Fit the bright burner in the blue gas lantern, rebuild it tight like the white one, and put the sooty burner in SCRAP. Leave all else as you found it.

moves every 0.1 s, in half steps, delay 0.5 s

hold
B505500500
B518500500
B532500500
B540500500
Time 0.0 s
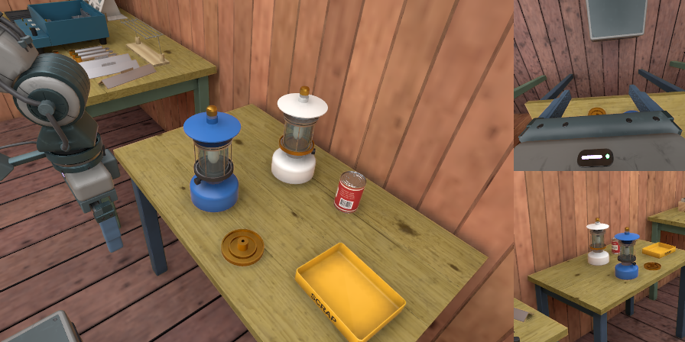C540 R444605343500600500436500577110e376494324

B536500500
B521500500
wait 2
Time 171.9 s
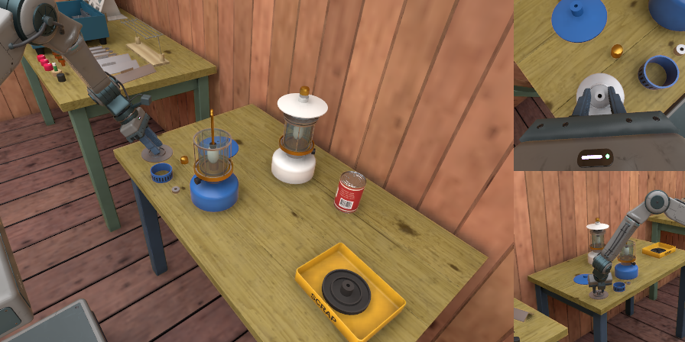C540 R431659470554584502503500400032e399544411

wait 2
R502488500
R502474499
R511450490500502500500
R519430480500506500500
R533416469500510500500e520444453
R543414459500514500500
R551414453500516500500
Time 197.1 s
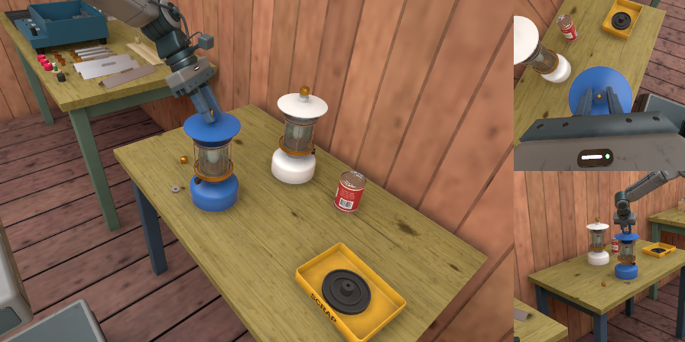C540 R482601423549584477458500409026e411511371

R498498500
R491494504
R479488509
R459478516
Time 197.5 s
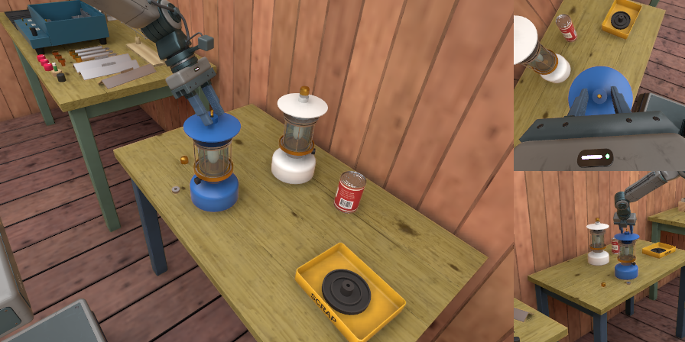C540 R482601423549584477458500409042e411511371

R439472520
R420478515500502500500
R410492506500504500495
R418520500500506502500
R436548498500506502500
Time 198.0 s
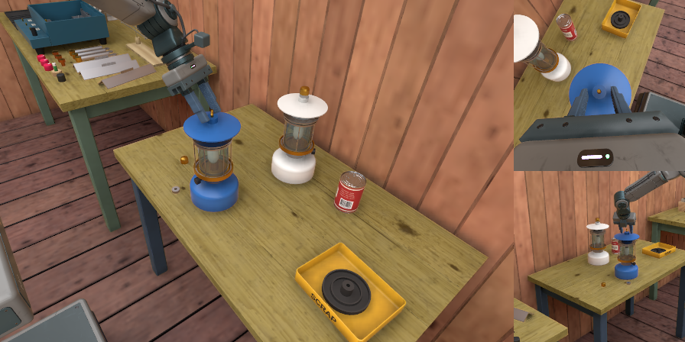C540 R479599424549584477458500409042e410510371

R461580498500506502500
R480598499500506500500
R492606498500506500500
R496608499500506500500
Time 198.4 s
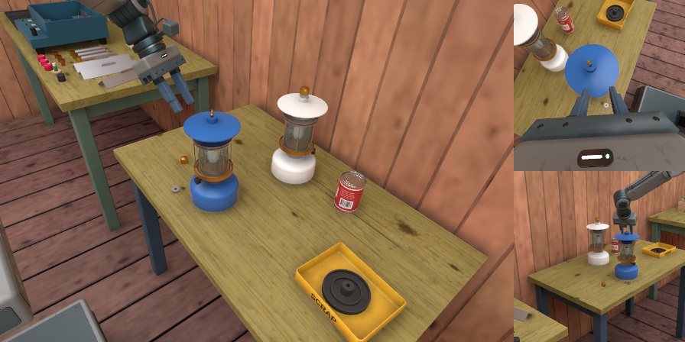C540 R462596426549584476456500410037e402506370

R499606498500506500500e533548548
R500606500500504500500
R500606500502504500500
R498604500502506500500
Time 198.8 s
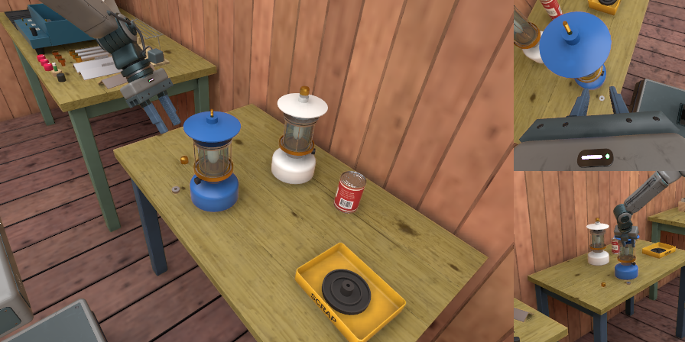C540 R455610426547584474453500412037e402509375

R500592498
R500578498500502500500
R500554500
R498532500
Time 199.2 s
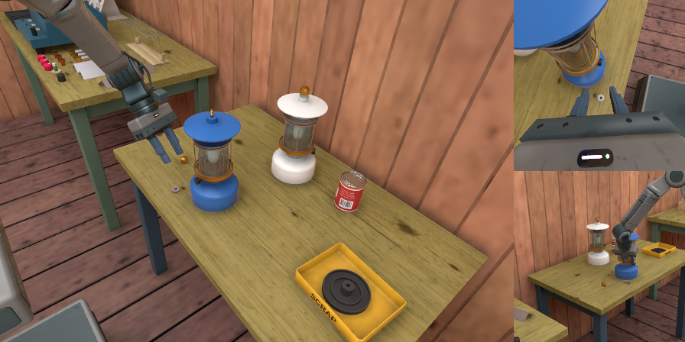C540 R455633426546584472449499414037e409519386

R500514500
hold
hold
hold
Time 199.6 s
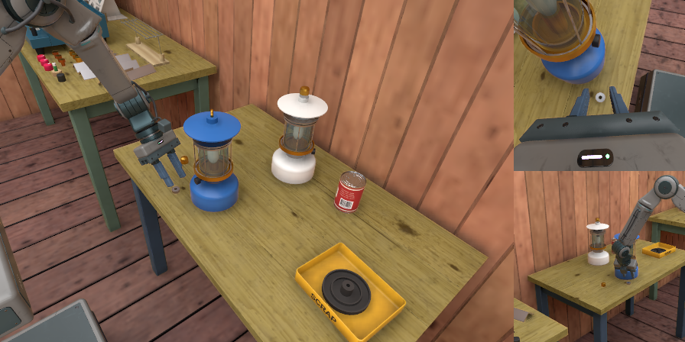C540 R455655425545584471446500416037e412531396

hold
R500512500
R500522500
R500520502
R500512502
R500504500
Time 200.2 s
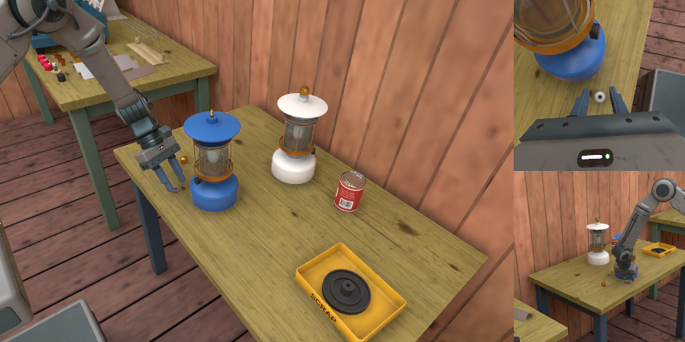C540 R455658426545584471446500416037e413534398

hold
hold
R500500500500500500480
hold
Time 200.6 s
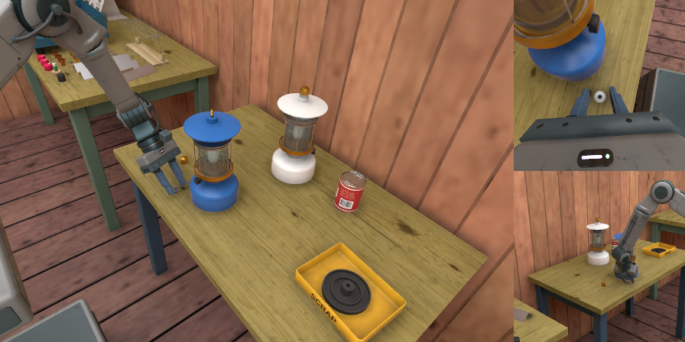C540 R455661426545584471446500416037e413536399

hold
hold
hold
R500500500500500500495
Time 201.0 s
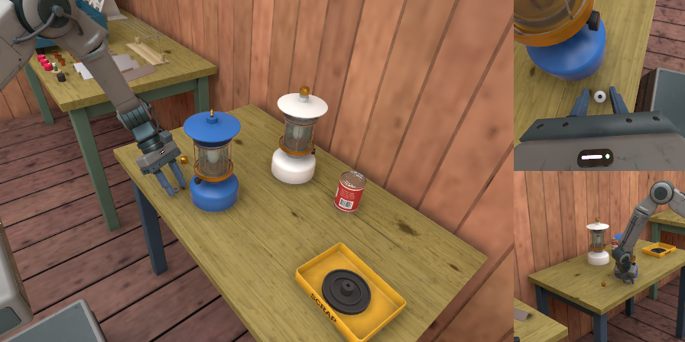C540 R455661426545584471446500416037e413537400

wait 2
R500488500
R500472500
R500446500
R500424500
R500404500
R500396498
R502392499
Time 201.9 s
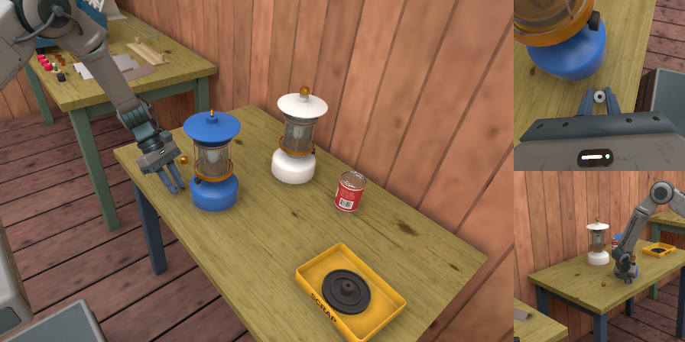C540 R455661426545584471446500416021e413536399

R502390500
R502390500
R502390500
R504390499500498500500
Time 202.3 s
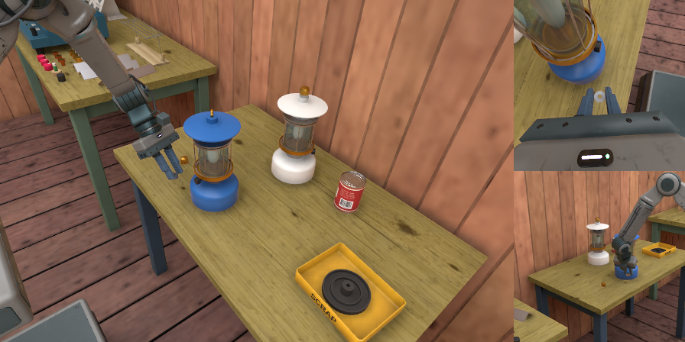C540 R455646426545584471446500416021e411526392

R508392500500494500500
R516394500500492500500
R530400497500492500500
R555418493500492500500
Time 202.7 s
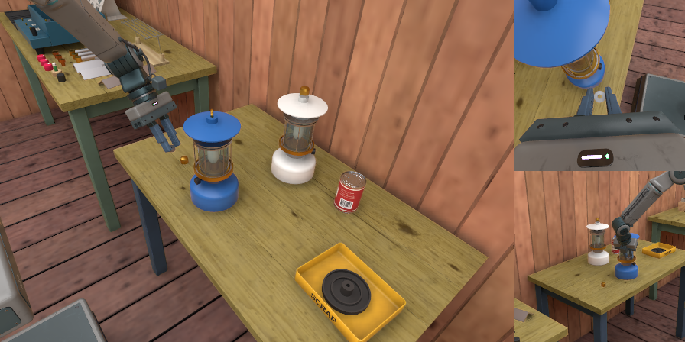C540 R455626426545584471447500416021e406514381

R579442491500490500500
R594470489498490500500
R592488486499492498500
R573500490500494498500
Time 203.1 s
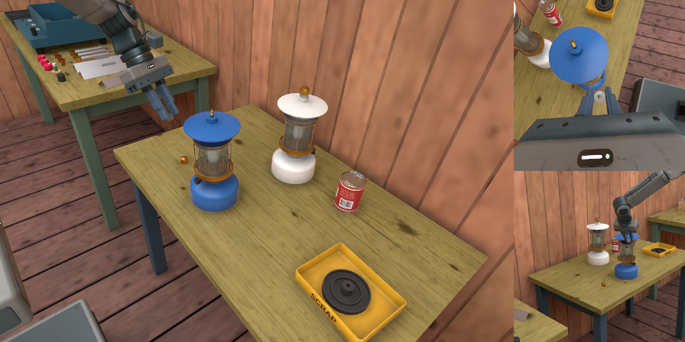C540 R456600426546584473450500414021e401506371

R547506493
R523512498
R506518500
R500518500
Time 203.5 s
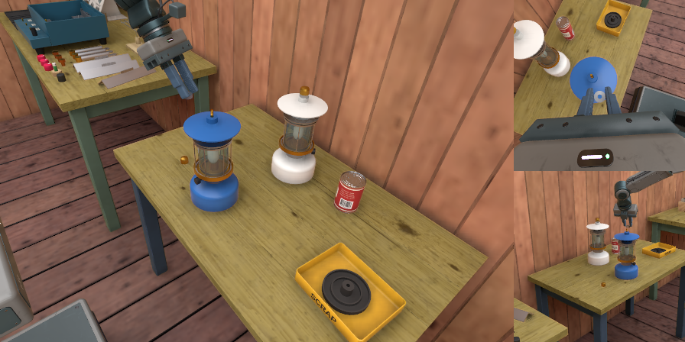C540 R471587424547585476456499410021e403505367

R498516500
R500512500
R500508500
hold
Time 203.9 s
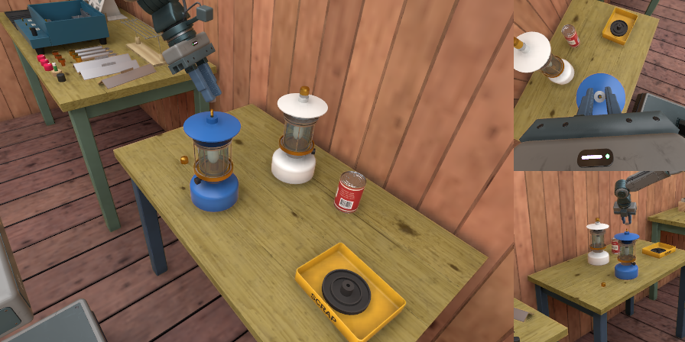C540 R482588422549584477458500409021e408507367

hold
hold
R500500500
R500504500
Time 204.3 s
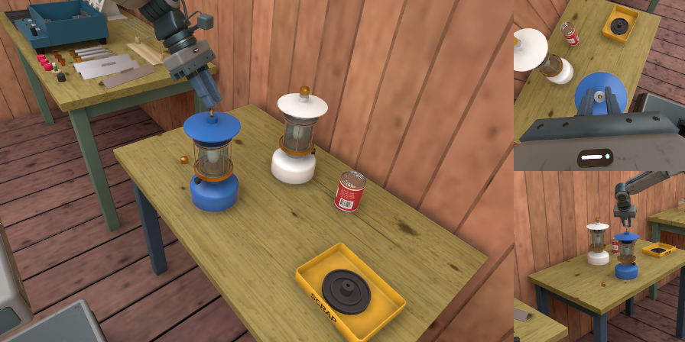C540 R482591422549584477458500409021e409508368

R500508500
R500512500
R500512500
R500510500
R500510498
R499512498
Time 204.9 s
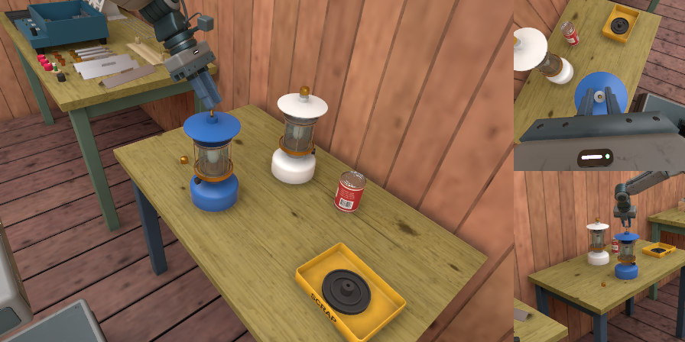C540 R482592422549584477458500409021e409508368

R500512500
R500510500
R500510500
R500510500
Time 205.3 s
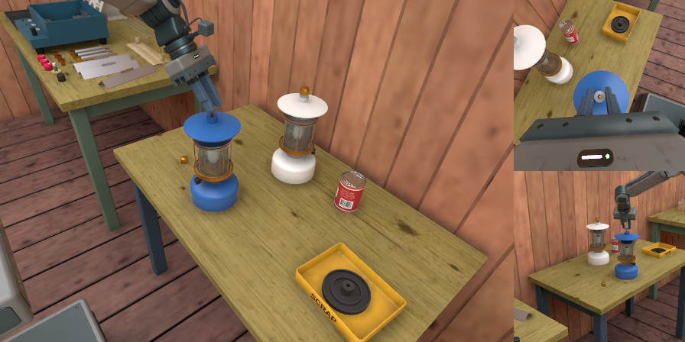C540 R482594423549584477458500409021e410509369

R500508500
hold
R500500500
hold
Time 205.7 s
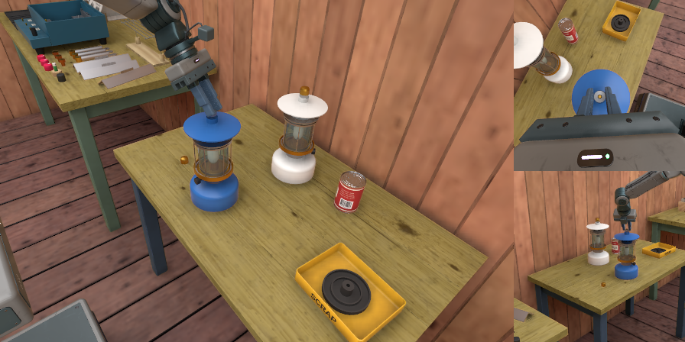C540 R482597423549584477458500409021e410509369

hold
hold
hold
hold
R500500500500500500516
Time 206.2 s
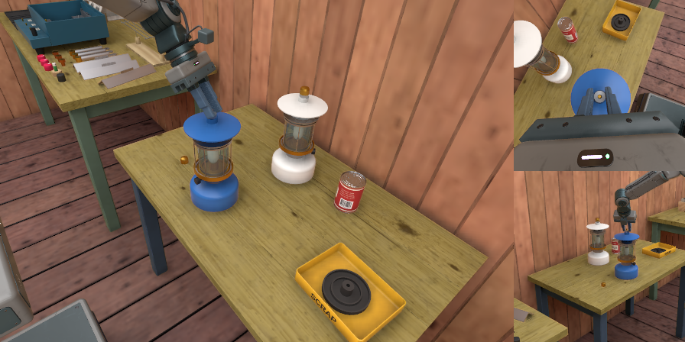C540 R482598423549584477458500409021e410510370

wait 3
R494496500
R484490506
R468484519
R452480535500500502500
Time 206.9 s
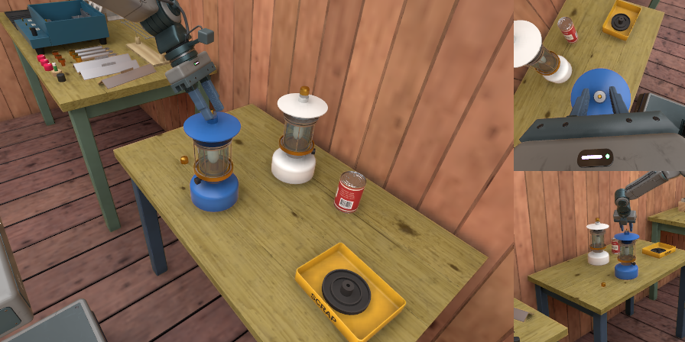C540 R482598423549584477458500409037e410510370

R440490557502496509504
R439514579506490518500
R448548584506486524500
R456576577508486527500
R463592563508486527500
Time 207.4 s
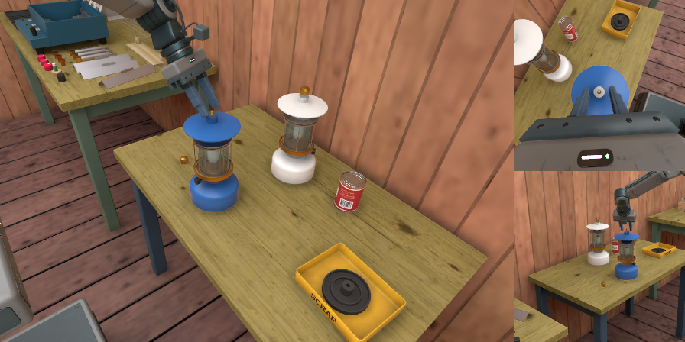C540 R480596423549584477458500409037e409509370

R471602550508486527500
R475608541510486527500
R477610535510486525500
R477608535508486525500
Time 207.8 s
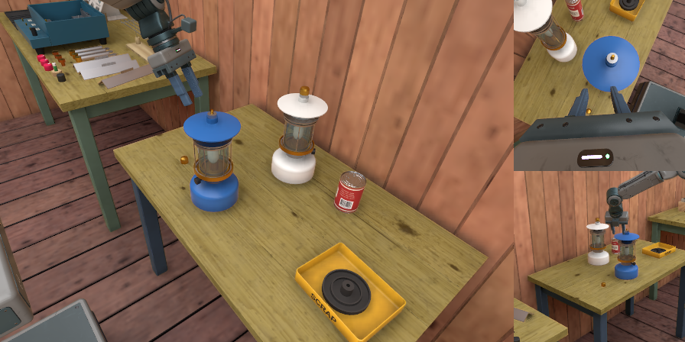C540 R467599439540590482464498407041e409512375

R474610537508486525500
R478606531506488524500
R481598526507488520500
R487580519505492514500
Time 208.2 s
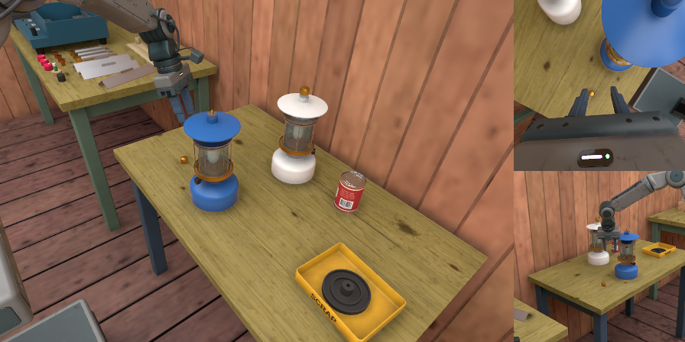C540 R460619450523597491474497404041e418523383

R493556511
R497530505
R500512500
hold
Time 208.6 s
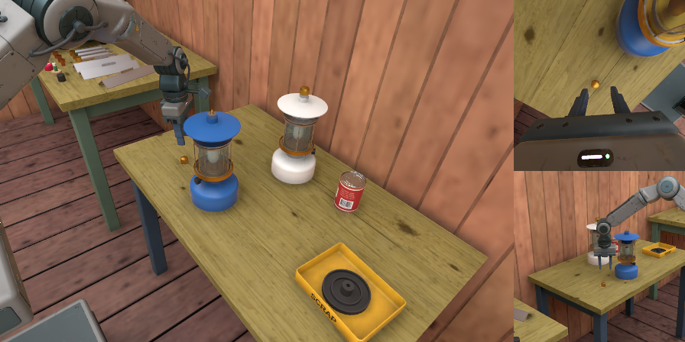C540 R455642458506600497484498401041e428537388

hold
hold
hold
R500508500
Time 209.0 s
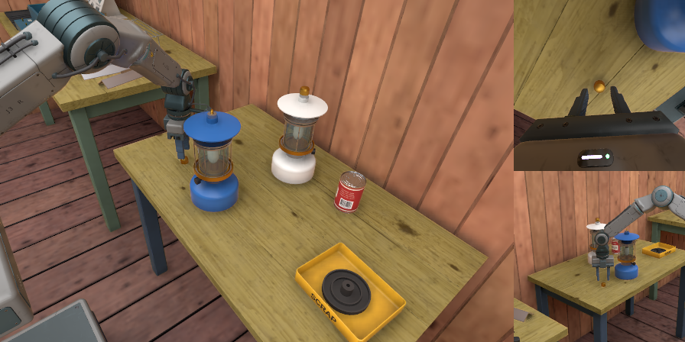C540 R453655461500600499487499401041e432547391

R500520498
R500530498
R500530500
R500520500
R500510500
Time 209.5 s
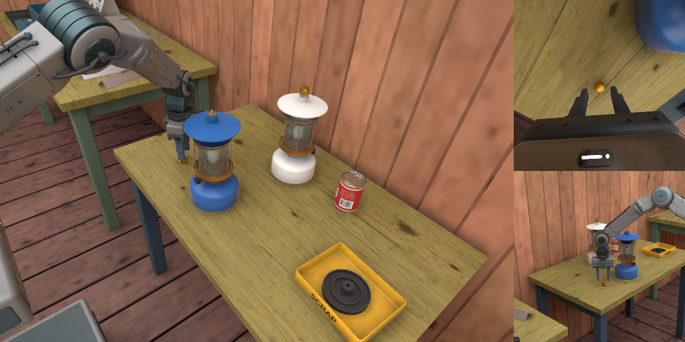C540 R453655461500600499487499401041e432547391

hold
R500500500
R500500500500500500479
hold
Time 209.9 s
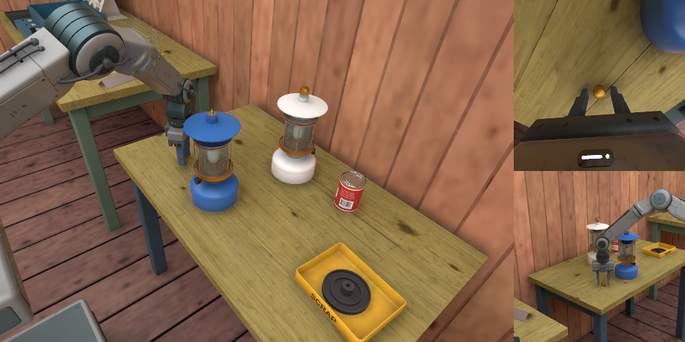C540 R453661460500600499487499401041e433550393

hold
hold
hold
R500500500502500500495
